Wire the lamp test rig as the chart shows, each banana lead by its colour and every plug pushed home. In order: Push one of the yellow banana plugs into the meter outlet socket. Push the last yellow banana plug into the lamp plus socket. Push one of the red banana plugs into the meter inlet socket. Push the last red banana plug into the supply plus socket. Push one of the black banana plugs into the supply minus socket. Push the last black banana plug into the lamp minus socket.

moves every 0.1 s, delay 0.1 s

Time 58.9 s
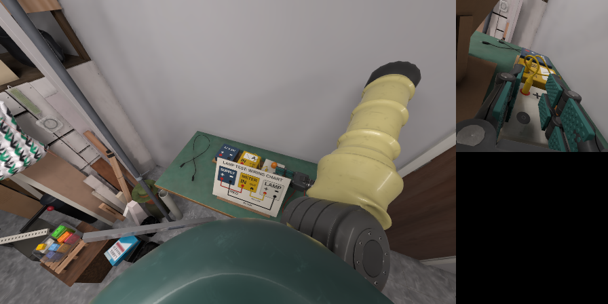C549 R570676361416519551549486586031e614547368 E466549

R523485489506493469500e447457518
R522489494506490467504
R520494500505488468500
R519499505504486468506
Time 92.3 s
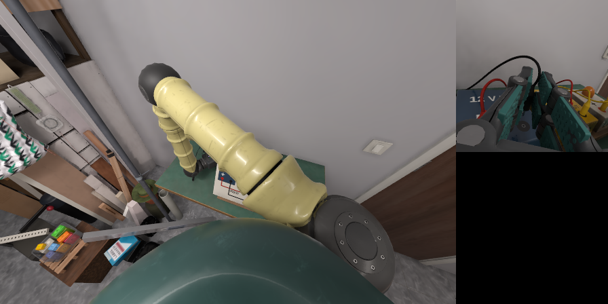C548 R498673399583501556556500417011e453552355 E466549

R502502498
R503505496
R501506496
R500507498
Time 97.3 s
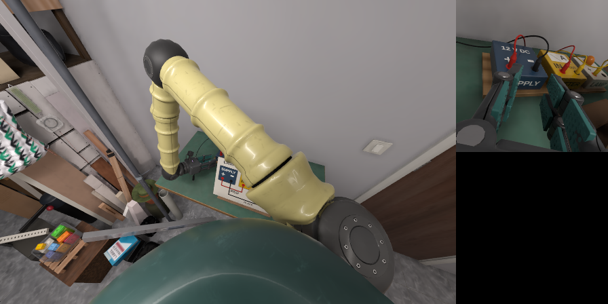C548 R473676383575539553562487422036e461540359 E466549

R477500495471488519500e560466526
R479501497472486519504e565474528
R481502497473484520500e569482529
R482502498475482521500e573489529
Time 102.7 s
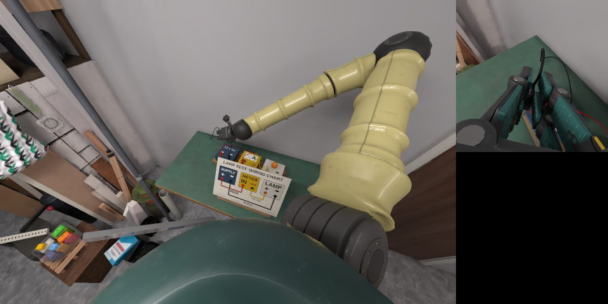C548 R491644406455566560589526538011e614538366 E466549

R513497504504499503500e531526483
R513497504504499503500e534536481
R514496504504499504500e538546477
R514496505504499504500e538550474
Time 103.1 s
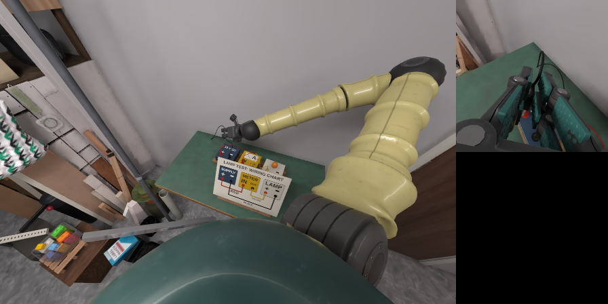C548 R498642408450559563586529541011e633555355 E466549

R514496505505499503500e535558471
R512497504505499503500e533566468
R511497503504499503500e528571466
R511497503504500503500e522572465
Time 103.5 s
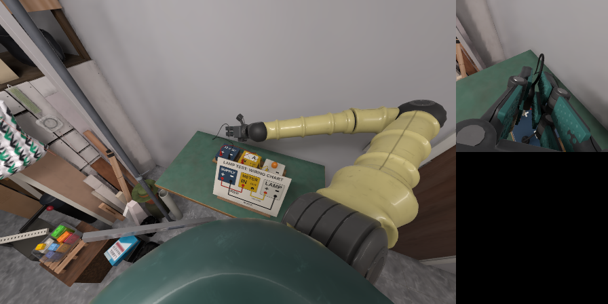C548 R503641410447554565585530544011e644574346 E466549

R512498503503500503500e516556468
R511497502503499503500
R511497502504499502500
R511497503504500502500
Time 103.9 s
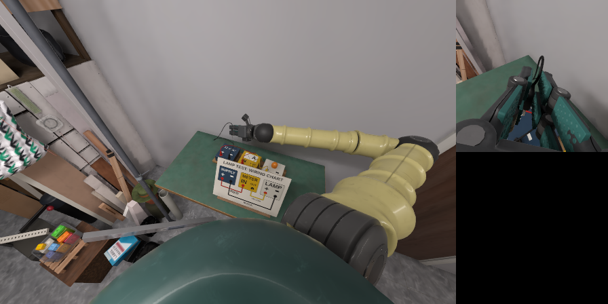C549 R508640411444548567583531546011e652598332 E466549

R511497503503500503500
R512497504504499503500
R512497503504499502500
R513496502504499502500
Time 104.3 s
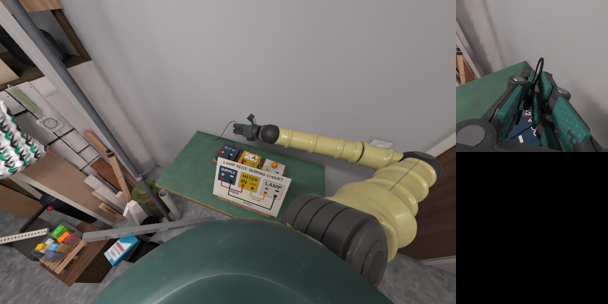C548 R514639413442543569581531549011e655607323 E466549

R521496500505499502500
R532496497506498501500
R539496494507498500500e516509451
R538498489505498498500e514508451
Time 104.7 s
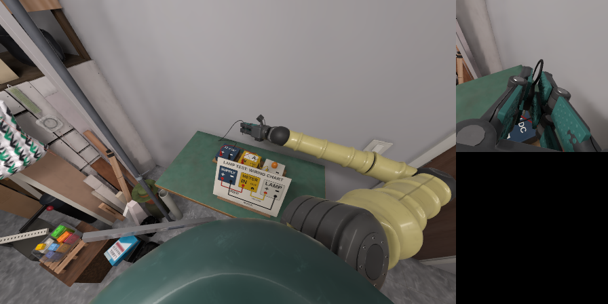C548 R525637413439536571580529553011e660612309 E466549

R534501484503498495500e512504454
R532502482502498494500e512492459
R531503480502498493500e514478463
R531503479501498492500e513470467
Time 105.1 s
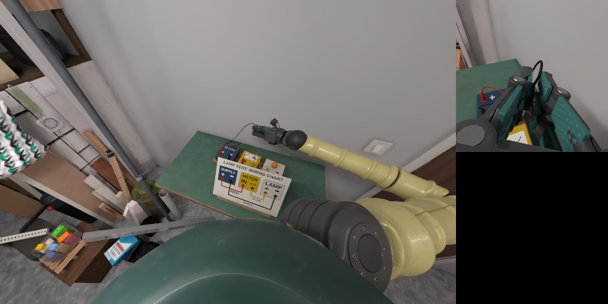C548 R541638406440537571580520557011e666612289 E466549

R529504478500498492500e512467469
R529504478500498492500e511463469
R528505477501498493500e508463469
R528507476501497493500e506461470
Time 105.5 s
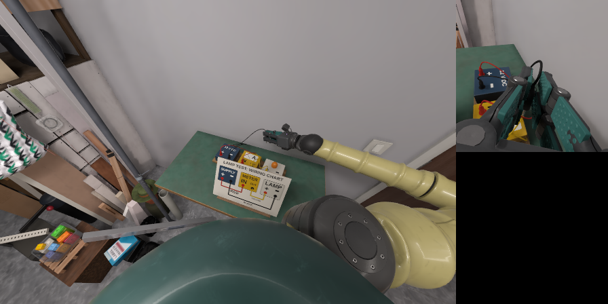C548 R554639396443544569580510560011e671597275 E466549

R528508475502496494500e504456472
R527514469505495498500
R526523462508493503500
R519531458512490509500
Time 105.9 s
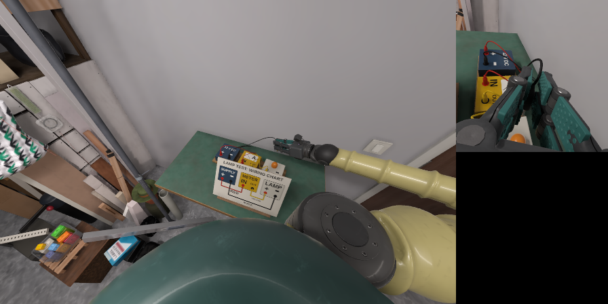C548 R568646382439541568575502566011e673577256 E466549

R510539457514489515500
R502543463515491517500
R499541471514493515500e498543497
R497536479511495511500e497542500
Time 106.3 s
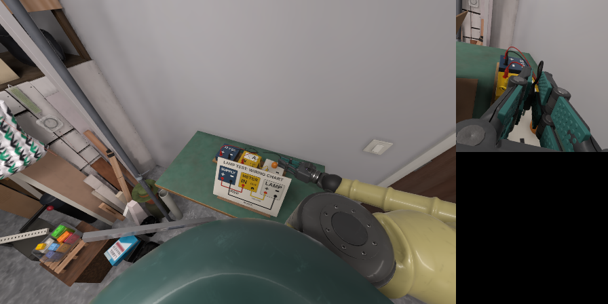C548 R571661367426514565566502575011e672581251 E466549

R496530487507497507500e497533504
R495523492505498504500e497525505
R496515496503499503500
R498507498
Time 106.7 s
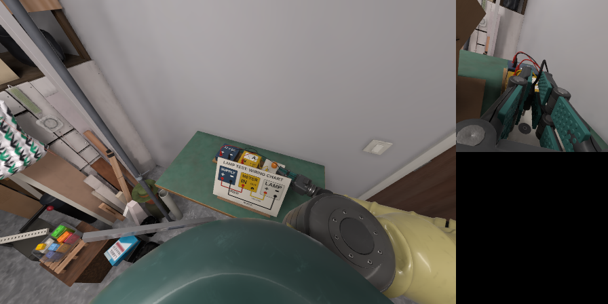C548 R570673362423499563563500577011e671597251 E466549

R499502499
hold
hold
hold
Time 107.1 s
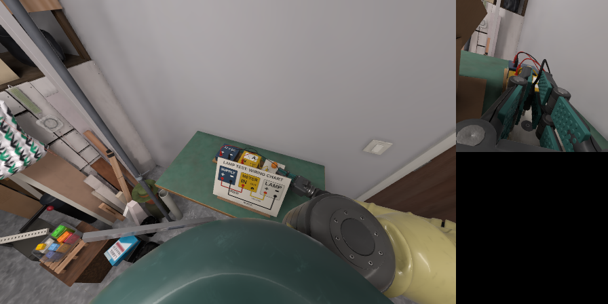C548 R569674361423498563563500577011e671599252 E466549

hold
R501502502501500500500
R503504504501500501500
R504504504501500502500
R504504504
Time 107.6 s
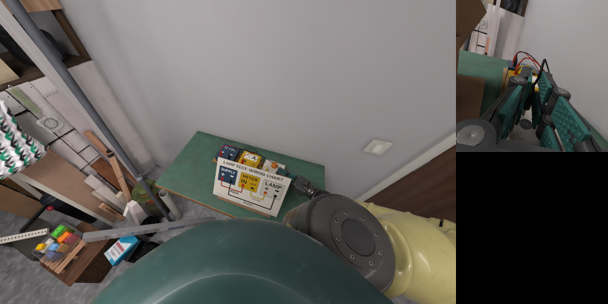C548 R570675363423497563563500577011e670600253 E466549

R503506502501500501500
R500507500
R499507500
R500506500
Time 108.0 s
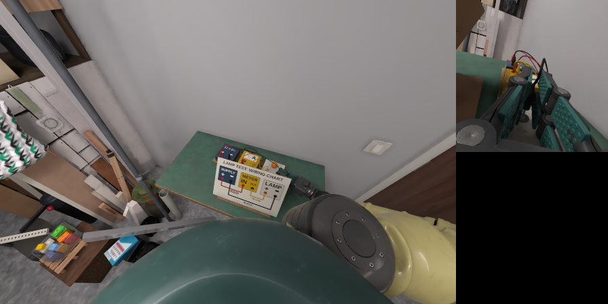C548 R571677363423495563563500577011e670602254 E466549

R500504500500500499500
hold
hold
hold
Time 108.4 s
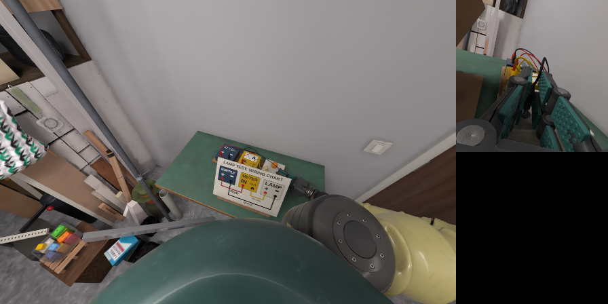C548 R571679364423495563563500577011e670603255 E466549

R500503500
R500506500
R500507500
R500507500
R499509500
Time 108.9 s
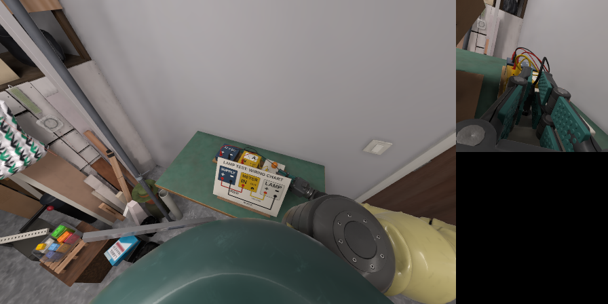C548 R571680364423495563563500578011e670604255 E466549

R499510500
R500507500
hold
R500505500
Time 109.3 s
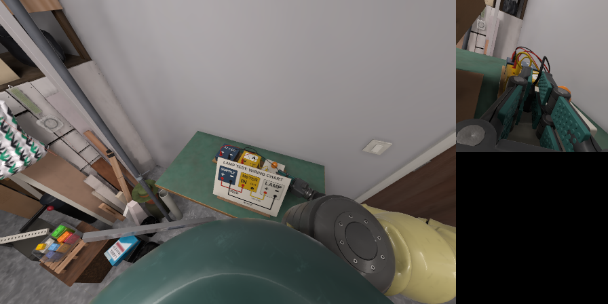C548 R571681364423493563563499577011e670606256 E466549

R500502500
hold
hold
R500501500499500499516
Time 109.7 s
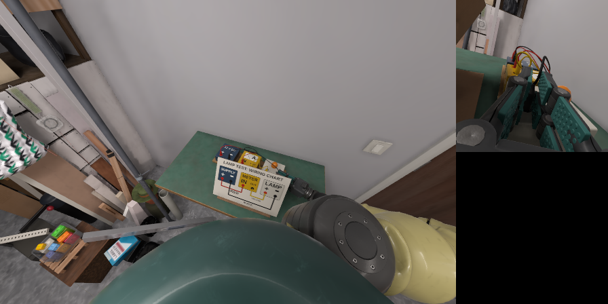C548 R571681364423494563563500578011e670605256 E466549

R500500500
hold
hold
R499499499
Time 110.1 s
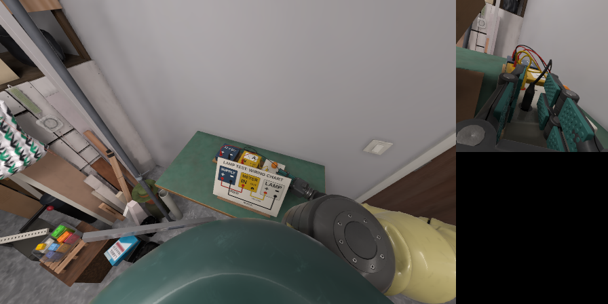C548 R571681364423495563563500578027e670604256 E466549

hold
hold
hold
R506499495
R513497490500500499506
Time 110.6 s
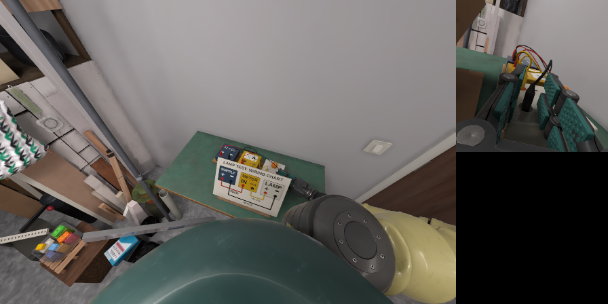C548 R571681363423496563563500578027e670604256 E466549

R522493485498500497500
R530490482495500495518e505460482
R532487486493500492500e503456482
R530484491492500490500e502451487
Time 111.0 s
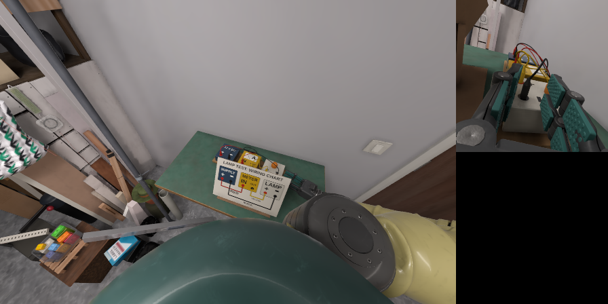C548 R581679358423502563563500578045e671592250 E466549

R528484494491500489515
R526483498491500489500e499448497
R523483503491500489500
R521483505491500488507
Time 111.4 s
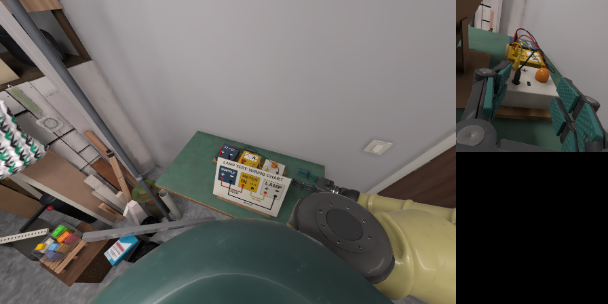C548 R594672355424523561563500578063e672569247 E466549

R516485506492501490500
R511488506494501493500e495462514
R505493503497500496500e496479513
Re499493505
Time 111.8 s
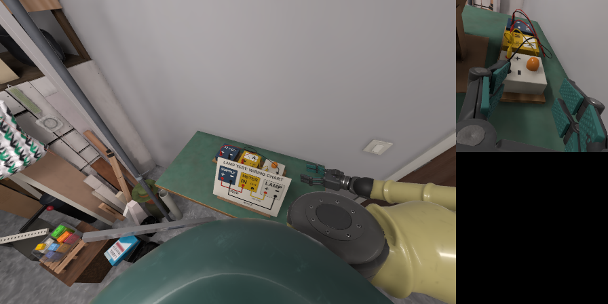C548 R601665357430541558563500577070e670549253 E466549

hold
hold
hold
hold
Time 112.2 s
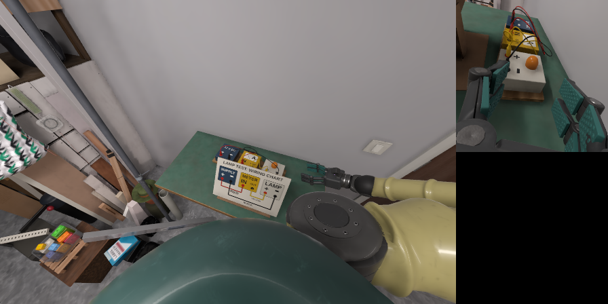C548 R601665358430543557563500577070e669547255 E466549

hold
hold
R499499499
hold
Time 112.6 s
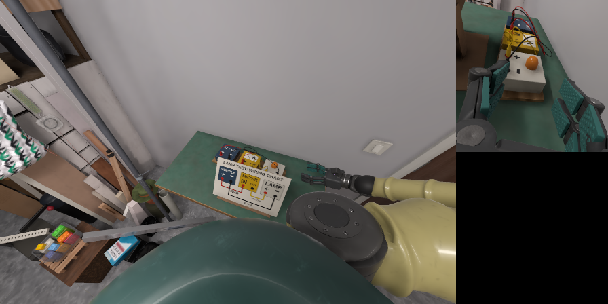C548 R601665358430542557563500577070e669547255 E466549

hold
hold
hold
hold
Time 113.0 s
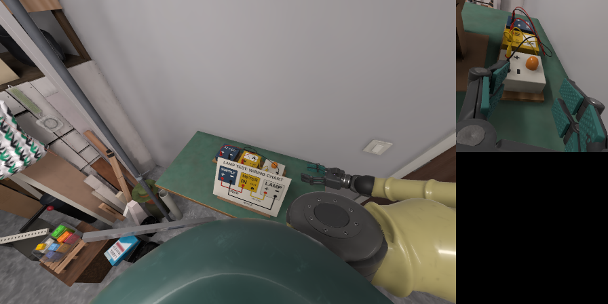C548 R601665358430542557563500577070e669547254 E466549

hold
hold
hold
hold
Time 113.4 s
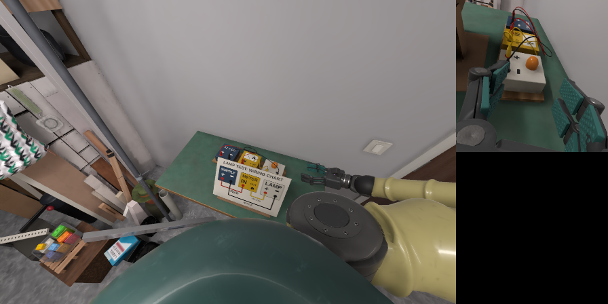C548 R601665358430542557563500577070e669547254 E466549

done
